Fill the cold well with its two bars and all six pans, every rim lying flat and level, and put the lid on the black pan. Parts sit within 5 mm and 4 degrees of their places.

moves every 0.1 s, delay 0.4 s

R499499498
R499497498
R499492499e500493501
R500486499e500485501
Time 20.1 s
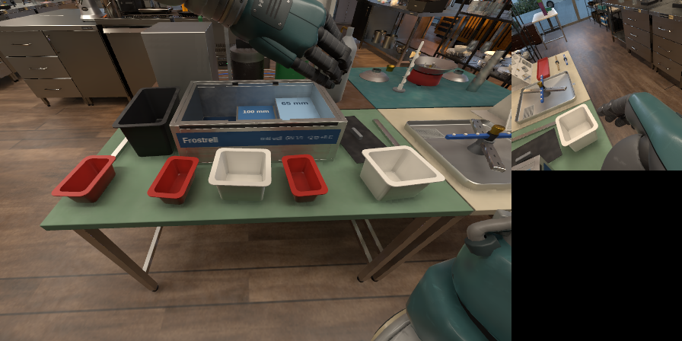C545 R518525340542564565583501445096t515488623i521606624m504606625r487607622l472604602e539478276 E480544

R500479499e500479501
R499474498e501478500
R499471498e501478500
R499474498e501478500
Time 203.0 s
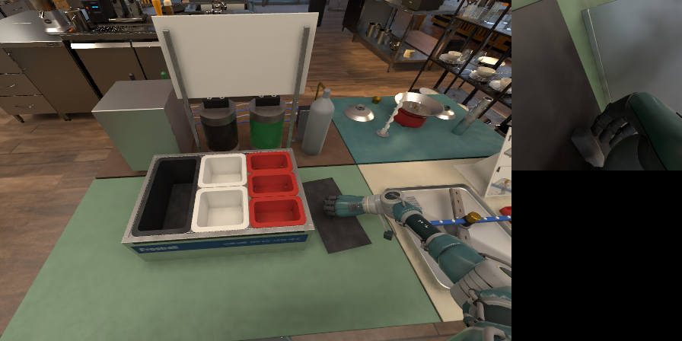C549 R573678356480579558403491479032t515524624i521571625m504571625r488570621l472572609e602603264 E498549

Rt500502501i500497501m500496501r500496500l500495500
Ri500496500m500496500r500496500l500495500
Rt500503500i500494500m500495500l500495500
Rt500504500i500494500m500494500r500496500l500495500
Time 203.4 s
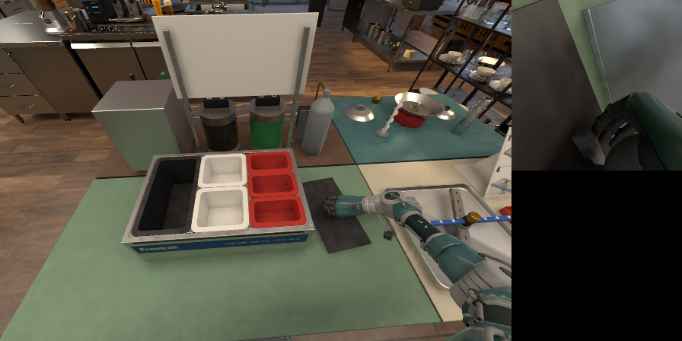C549 R574678356481579558403491479026t515529623i521570625m504569625r488568621l472570609e602603264 E498549

Rt500504500i500495500m500495500r500496500l500495500
Rt500504500i500494500m500499500r500496500l500495500
Rt500502500i500494500r500496500l500495500
Rt500502499i500498499m500498499r500495500
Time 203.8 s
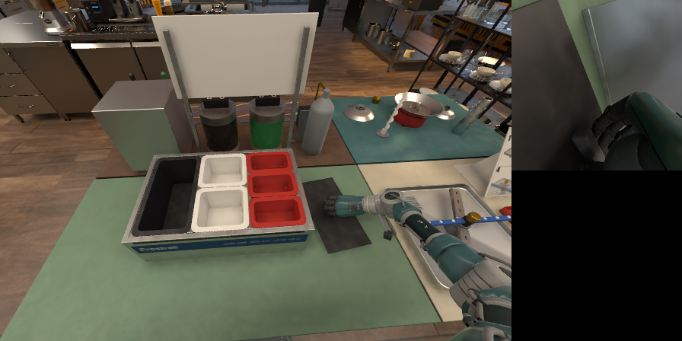C549 R574678356481579558403491479019t515530624i521565625m504564625r488564621l472565609e602603264 E498549

Rt501509497i500495498m500496499
Rt501517494i500492496m500494498
Rt502519494i499491497
Rt502518494i499491497m501494498
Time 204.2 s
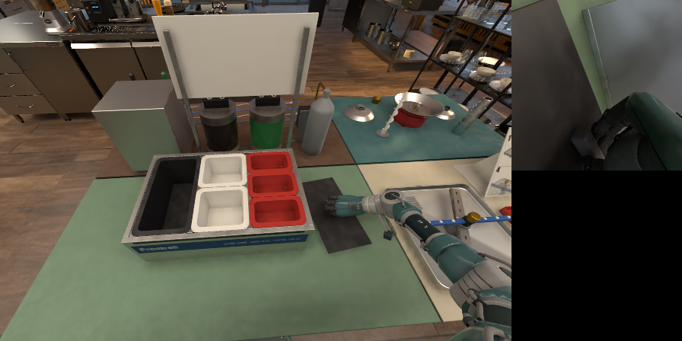C549 R574678356480579559403491479014t515533625i521560626m504563626r488559621l472558609e602603264 E498549

hold
Ri500490497
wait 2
R499490499
R499480499
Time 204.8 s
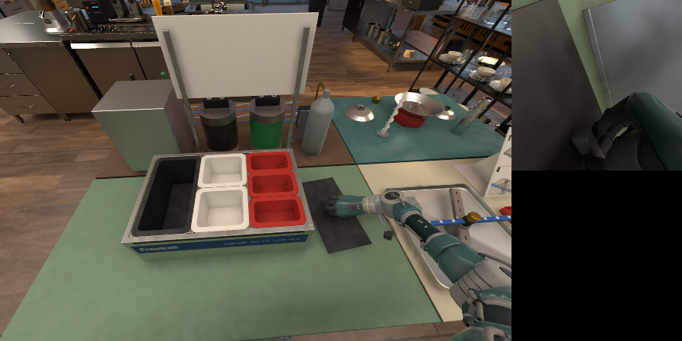C549 R574678356481579559403491479011t515535624i521560626m504562626r488556621l472557609e602603264 E498549

R499465500
R499455499
R499445500501501500500
R499441499
R497439500500502499500
R495439500
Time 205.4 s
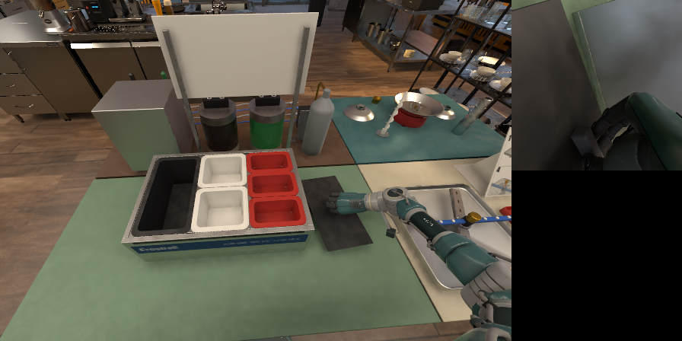C549 R573672356481579558403491479011t516535624i521561626m505561626r488556621l472557609e605599262 E498549

R488441500500502500500
R479445499
R465454499500502500500
R454465499
